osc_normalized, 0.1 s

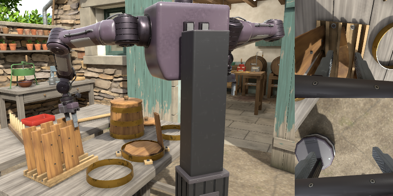R 404 -456 323, 0 1 -100, -5 -100 -1, 110. L 489 429 200, -8 -14 -99, -77 -62 15, 40. Base. Camera -846 451 594, 93 -31 -19, -32 -95 -1

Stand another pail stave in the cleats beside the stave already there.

[0.000, 0.000, 0.000, 0.000, 0.000, 0.000, -1.00, 0.000, 0.000, 0.000, 0.000, 0.000, 0.000, 0.99, 0.000, 0.000, 0.000]
